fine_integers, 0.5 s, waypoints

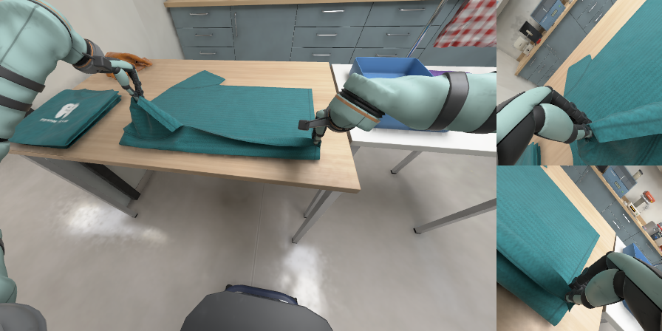R 589 -102 67, 0 0 -100, 100 0 0, 0, tips 14 32 105, 18 43 106, 7 44 105. L 621 406 152, -1 0 -100, -100 0 1, 0, tips 13 -32 105, 19 -42 106, 5 -41 106. Base. Head 9 36. Camera 238 15 405, 57 13 -81, 16 -99 -5
58854,-10186,6678,-22216,-22170,38,0,1367,3245,10549,1846,4323,10584,739,4432,10550,62132,40579,15237,22129,-22162,-129,0,1266,-3201,10545,1851,-4215,10551,544,-4146,10563,0,0,0,1647,6357

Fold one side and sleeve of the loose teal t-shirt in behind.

60851,-10181,5373,-22217,-22176,20,0,1646,6688,8752,1491,2101,9406,452,3341,9955,67879,40484,11362,22162,-22226,-100,0,1736,-6657,8668,1444,-1953,9282,389,-3058,9926,3,3,0,1644,6360
